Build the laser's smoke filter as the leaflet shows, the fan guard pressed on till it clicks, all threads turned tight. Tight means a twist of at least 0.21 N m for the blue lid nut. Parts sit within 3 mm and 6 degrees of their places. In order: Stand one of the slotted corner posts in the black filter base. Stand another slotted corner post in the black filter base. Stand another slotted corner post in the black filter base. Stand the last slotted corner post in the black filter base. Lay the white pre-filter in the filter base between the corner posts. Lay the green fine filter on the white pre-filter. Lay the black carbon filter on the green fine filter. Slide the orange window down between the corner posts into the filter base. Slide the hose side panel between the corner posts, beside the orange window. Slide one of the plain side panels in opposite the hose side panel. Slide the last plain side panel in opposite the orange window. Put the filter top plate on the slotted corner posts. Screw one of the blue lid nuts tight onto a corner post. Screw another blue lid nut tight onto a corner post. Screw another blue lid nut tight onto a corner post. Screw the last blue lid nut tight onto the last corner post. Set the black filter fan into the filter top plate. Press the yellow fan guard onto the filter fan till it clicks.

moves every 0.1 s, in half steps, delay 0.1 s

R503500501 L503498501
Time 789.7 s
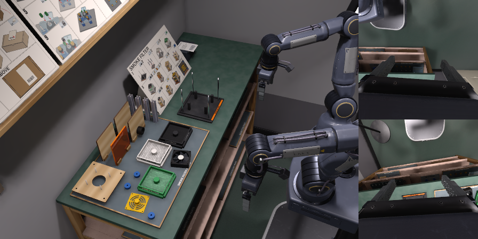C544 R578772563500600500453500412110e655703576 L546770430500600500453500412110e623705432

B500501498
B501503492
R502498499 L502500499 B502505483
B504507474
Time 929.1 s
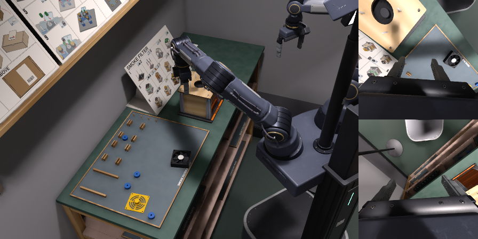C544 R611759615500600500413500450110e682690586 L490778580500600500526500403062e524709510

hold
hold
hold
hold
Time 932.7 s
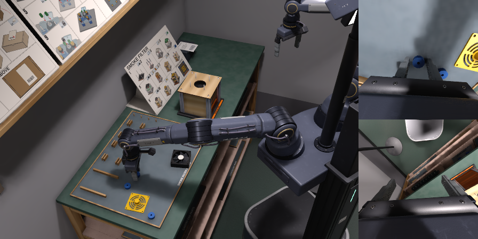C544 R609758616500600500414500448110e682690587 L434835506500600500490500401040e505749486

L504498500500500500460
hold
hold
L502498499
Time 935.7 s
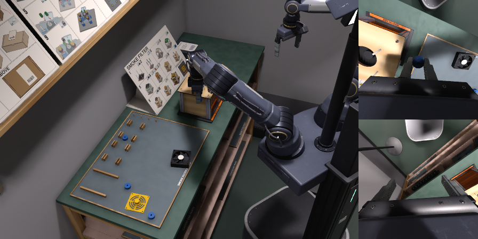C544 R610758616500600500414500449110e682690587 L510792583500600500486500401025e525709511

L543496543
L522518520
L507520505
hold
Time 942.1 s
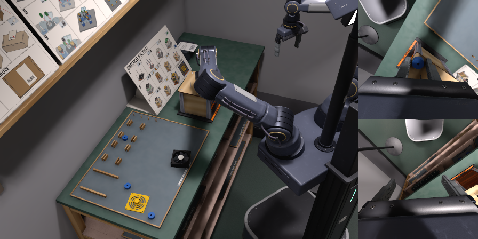C544 R610758616500600500414500449110e682690587 L518797591500600500406500467036e517717515

L502498499500386500500
L502498499500386500500e518480508
L502498499500386500500
L504498498500388500500
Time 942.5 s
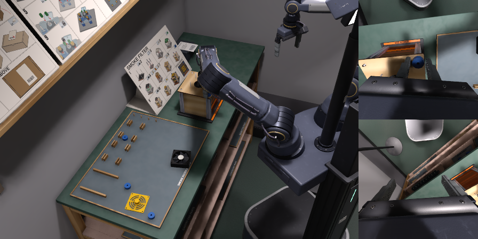C544 R610758616500600500414500449110e682690587 L518797591500600500461500408036e521712517

L502498499500388500500e518482508
L502498499500388500500
L502498499500388500500
L502498499500386500500e516486509
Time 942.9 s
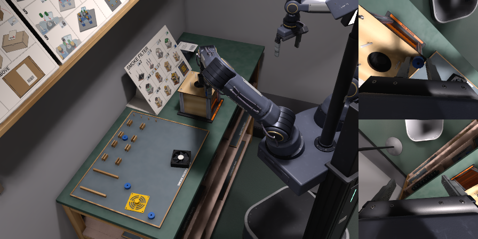C544 R610758616500600500414500449110e682690587 L518796591501600500541500409036e526708519

L502498499500388500500
L502498499501386502500
L502498499501394502500e515488508
L504500498500432500500
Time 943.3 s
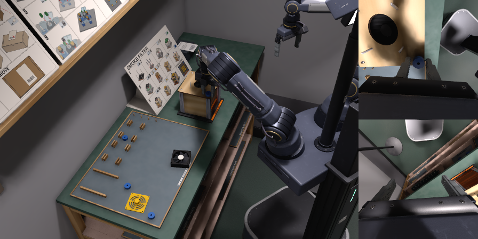C544 R610758616500600500414500449110e682690587 L518796591500600500593500464036e529705520

hold
L502498499500496500500
L501498497500500500464
hold
L502498499
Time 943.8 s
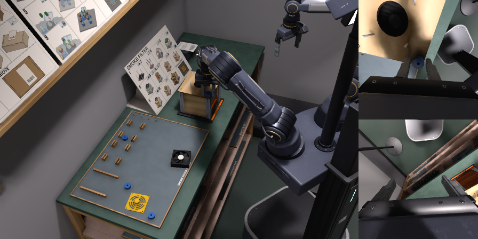C544 R610758616500600500414500449110e682690587 L518797591500600500597500477036e529705520

hold
hold
hold
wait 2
L502498499500546500500
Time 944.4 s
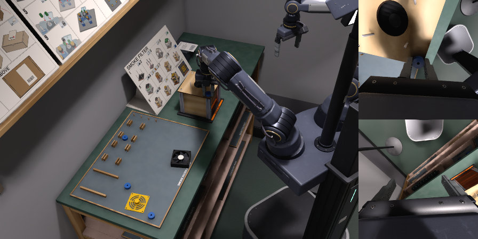C544 R610758616500600500414500449110e682690587 L518797591500600500597500477027e529705520

L502498499500592500500
L502498499500612500500e480516492
L502498499500614500500
L502498499500612500500
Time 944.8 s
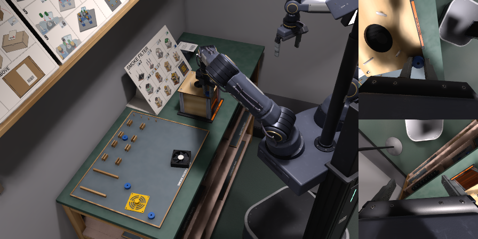C544 R610758616500600500414500449110e682690587 L518797591500600500557500418027e526708519

L502498499500614500500e479518491
L502498499500616500500
L504498498502614499500
L504498498502614499500e479522491
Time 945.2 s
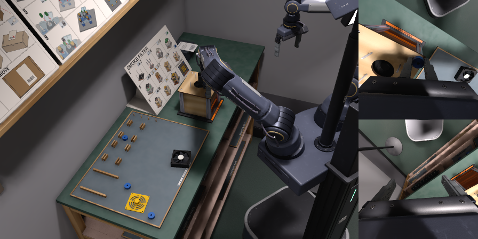C544 R610758616500600500414500449110e682690587 L518797591500600500478500402027e523711517

L504498498500614500500
L504498498500614500500e475526491
L504498498500614500500
L504498498502612499500
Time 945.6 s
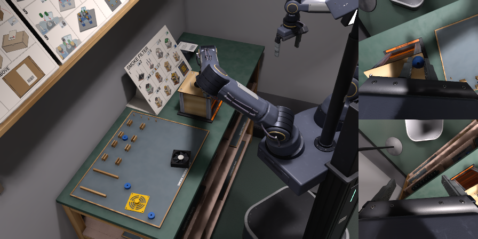C544 R609758616500600500414500449110e682690587 L518797591500600500414500449027e518716516

L504498498502614499500e477530492
L503498496500612500500
L501498497500614500500e477534494
L501498497500612500500
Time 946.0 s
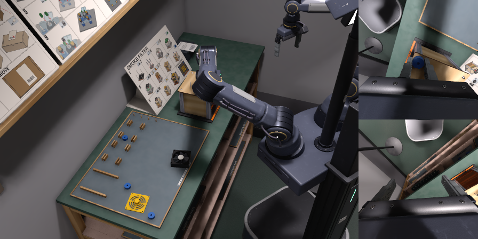C544 R610758616500600500414500449110e682690587 L518797591500600500404500529027e513722514

L501498497500612500500e478534498
L501498497500614500500
L501498497500614500500e479534500
L501498497500616500500
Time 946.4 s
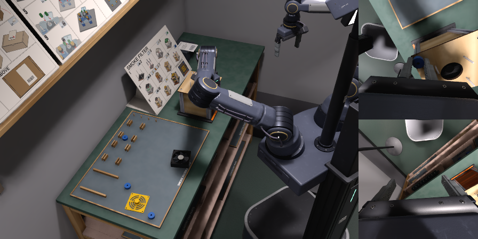C544 R610758616500600500414500448110e682690587 L518797591500600500456500590027e509728513

L501498497500614500500e482534500
L501498497500614500500
L501498497500614500500e484534504
L500498500500614500500
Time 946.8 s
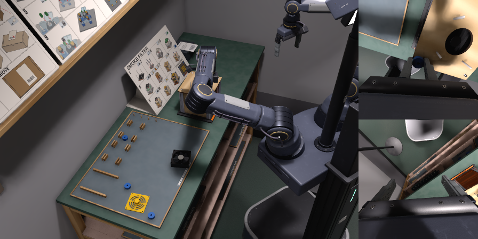C544 R610758616500600500414500449110e682690587 L518797591500600500535500594027e506735513

L500498500500614500500e486534508
L500498500500614500500
L500498500500606500510e488530504
L500498500500568500500
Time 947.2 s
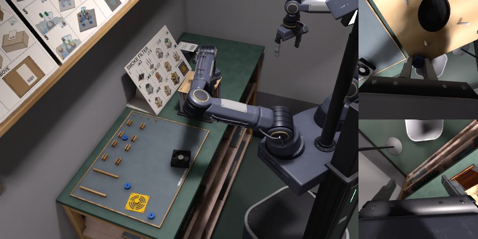C544 R610758616500600500414500448110e682690587 L518797591500600500592500539027e503742514

hold
hold
L504498498500492500500
L504498498500454500500
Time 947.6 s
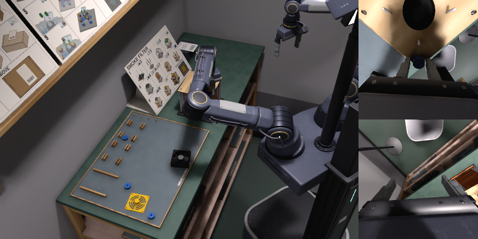C544 R609759616500600500414500449110e682690587 L518797591500600500594500533037e503742514

L504498498500414500500e509478500
L504498500500390500500
L504498500500386500500e512472501
L502498499500386500500
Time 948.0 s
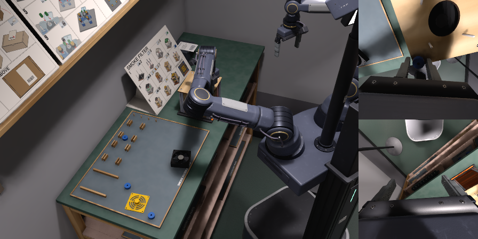C544 R610758616500600500414500449110e682690587 L518797591500600500553500585037e505737513

L502498499500386500500e512474501
L502498499498388501500
L502498499500388500500
L502498499500388500500e516470500
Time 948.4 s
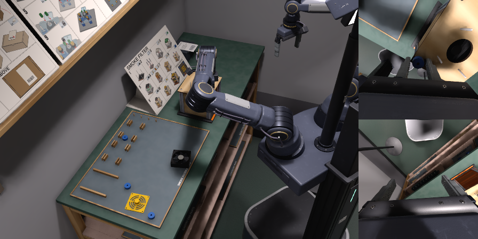C544 R610758616500600500414500449110e682690587 L518797591500600500474500597037e508730513

L504498498500388500500
L502498499500386500500e516472505
L502498499500384500500
L502498499500386500500e519474506
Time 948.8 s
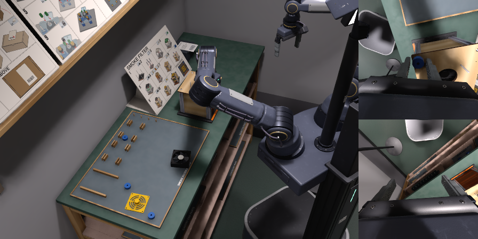C544 R610758616500600500414500449110e682690587 L518797591500600500411500546037e512723514

L501498497500388500500
L502498499500386500500
L504498498500386500500e518474508
L504498498500386500500
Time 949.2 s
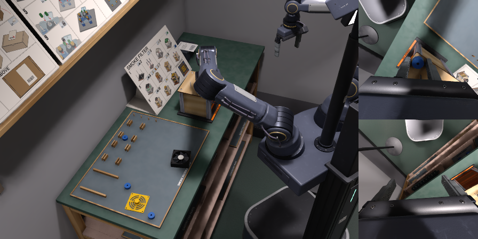C544 R610758616500600500414500448110e682690587 L518797591500600500406500467037e517717515

L501498497500386500500
L502498499500386500500e519480510
L503498501500386500500
L502498499500388500500
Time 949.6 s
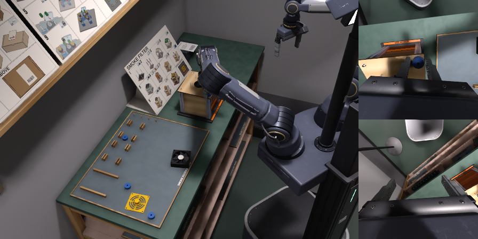C544 R610759616500600500414500449110e682690587 L518797591500600500460500408037e521713517

L502498499500386500500e518480508
L502498499500390500500
L501498497500388500500
L501498497500386500500e517486507
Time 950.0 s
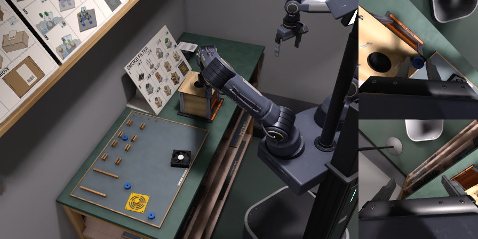C544 R610758616500600500414500449110e682690587 L518797591500600500540500408037e525708519

L504498498500386500500
L502498499501388502500
L502498499501394502500
L502500499500434500500e505496504
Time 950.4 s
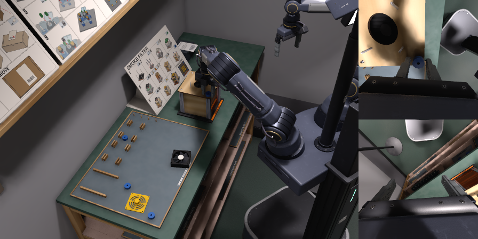C544 R610758616500600500414500449110e682690587 L518797591500600500594500465037e530705520

L502498499
L501498497500496500500
L502498499500500500463
hold
hold
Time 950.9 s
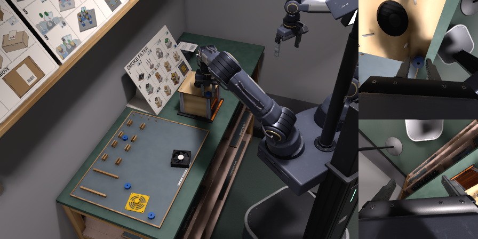C544 R610758616500600500414500449110e682690587 L518797591500600500597500477037e529705521

hold
hold
hold
hold
